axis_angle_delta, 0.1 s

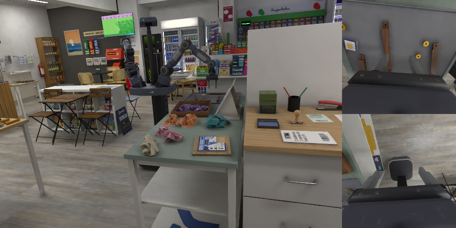R 445 5 306, 0 0 -100, 0 -100 0, 110. L 111 683 133, 0 0 -100, 0 -100 0, 57. Base. Camera 2414 1067 576, -90 -33 -28, -32 94 -8

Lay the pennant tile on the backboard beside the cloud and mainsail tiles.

right position: 0.0 0.0 0.0
left position: 0.0 0.0 0.0; rotation: 0.11 0.99 -0.01 0.1
base: -1.4 -0.1 0.0
